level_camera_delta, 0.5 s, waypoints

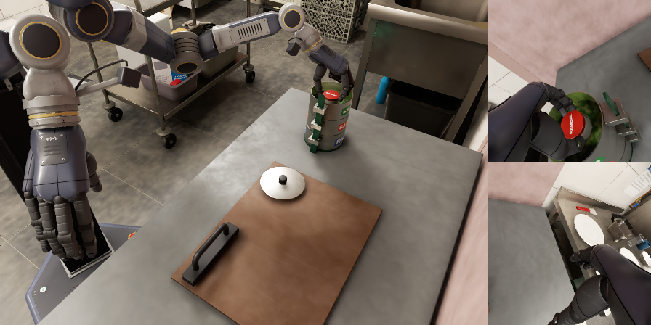R -223 423 328, 0 100 0, 17 0 -99, 96, tips 15 -12 123, 21 106 124, 4 106 125, -13 107 122, -28 104 102. L 241 575 866, 10 99 -5, -94 11 32, 39, tips 16 -19 124, 24 -72 126, 6 -73 125, -10 -43 56, -22 -42 51. Base. Camera 738, 0 70 72, 100 1 0

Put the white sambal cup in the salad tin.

R500500500 L500506501500500500485t502480496i499512498m501509498r500501500l500500500 B500500500
